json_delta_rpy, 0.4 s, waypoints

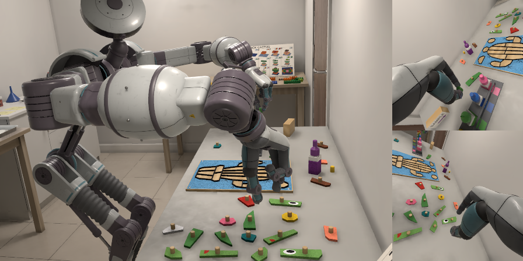R 743 -675 193, 0 0 -100, 62 78 1, 25, tips 21 26 154, 23 89 155, 9 54 93. L 700 140 175, 1 1 -100, -82 57 0, 1, tips 21 -44 153, 24 -73 154, 9 -56 78. Base. Camera 766 -1417 557, -21 93 -29, 98 20 -8

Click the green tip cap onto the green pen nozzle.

{"right": {"position": {"x": 0.2, "y": 0.0, "z": 0.1}, "rotation": {"roll": -0.1, "pitch": 0.0, "yaw": 0.0}, "thumb": {"thumb_x": -0.1, "thumb_y": -0.5, "thumb_z": -0.5}, "index": {"index_x": 0.6, "index_y": -0.1, "index_z": 0.0}, "middle": {"middle_x": 0.0, "middle_y": 0.1, "middle_z": 0.2}}, "left": {"position": {"x": -26.8, "y": 61.7, "z": -11.9}, "rotation": {"roll": 0.2, "pitch": 0.5, "yaw": -0.5}, "thumb": {"thumb_x": 2.1, "thumb_y": -12.5, "thumb_z": -3.7}, "index": {"index_x": 1.8, "index_y": 11.9, "index_z": -3.8}, "middle": {"middle_x": 0.0, "middle_y": -0.1, "middle_z": 0.0}}, "base": {"forward": -0.1, "left": 0.0, "turn_left": 0.0}}
